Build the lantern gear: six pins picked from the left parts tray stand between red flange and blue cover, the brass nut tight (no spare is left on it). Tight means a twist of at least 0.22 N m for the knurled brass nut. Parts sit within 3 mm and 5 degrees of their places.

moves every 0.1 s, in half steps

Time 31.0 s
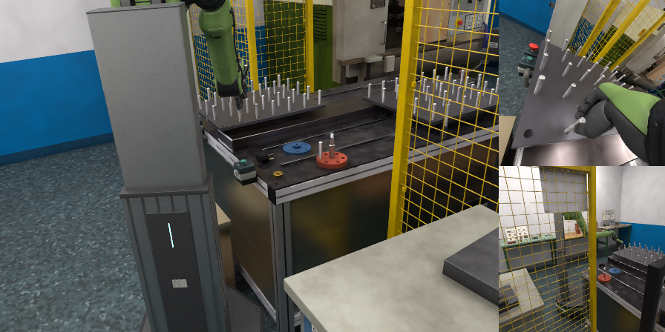C525 R477642713500600499510501599007t515536625i524558626m507558626r490541562e475592616

R531462470500512500500
R550480452500518500500
R566496435499524502500
R578498424499530502500
R583498420500532500500
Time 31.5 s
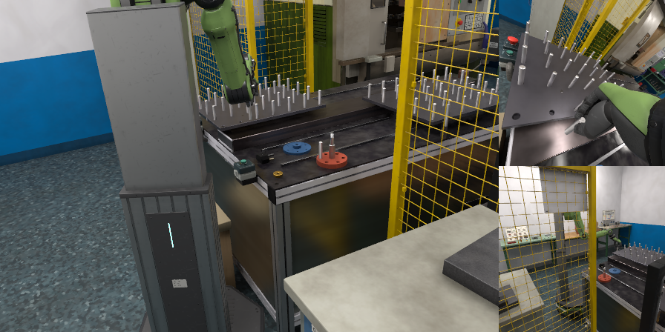C525 R488637702499600499525501597007t515536625i524558626m507557626r490541562e485595603

R585500417500534500500
R587500418499538502500
R585500419497540501500
R585500419497542501500
R585498419499546502500
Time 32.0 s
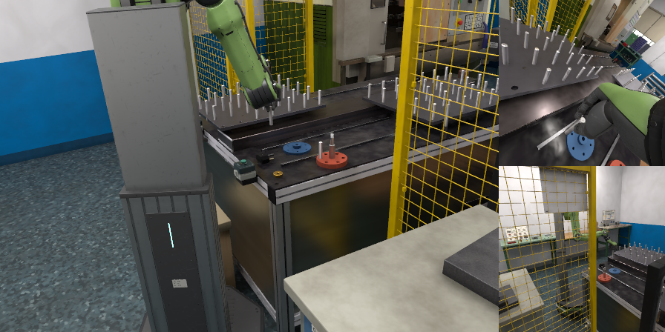C525 R512637679498600499559502581007t515536625i524558626m507557626r490541562e503592585

R587498418499552502500
R587498418497556501500
R584500418498560499500
R583498420499564497500
R581498419500564493500
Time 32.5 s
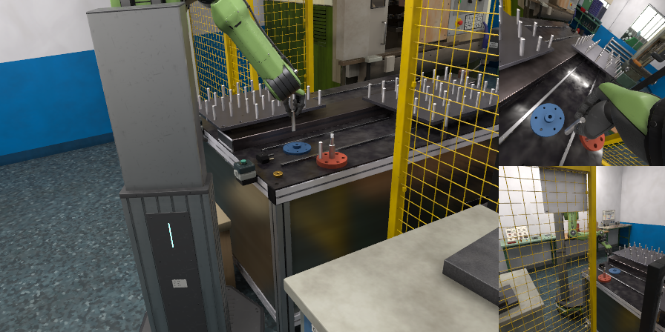C525 R534637658498600500591502542007t515536625i524558626m507557626r490541562e520582572

R578498420499562490500
R574502419499558487500
R569510423499550487500
R562526433500536488500
R555546445502520494500
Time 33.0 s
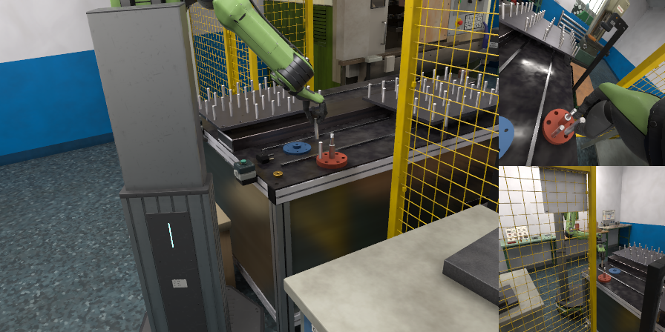C525 R553640638507600500600493496007t515536625i524558626m507557626r490541562e528574567

R542562461502508501500
R528574475500504507500
R516572489499504509500
R508556498500502507500
R504532500501502506500
